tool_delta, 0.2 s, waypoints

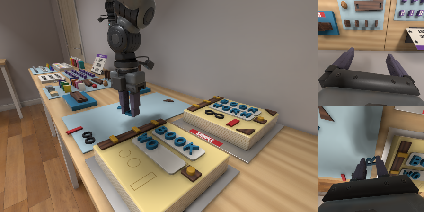R -91 209 464, 0 100 0, 85 0 -53, 30. L -307 20 1225, 0 100 0, -50 0 87, 94. Base. Camera 287, 0 39 92, 100 1 0

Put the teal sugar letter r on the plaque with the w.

R484528486500500534496 L500500500500500500500
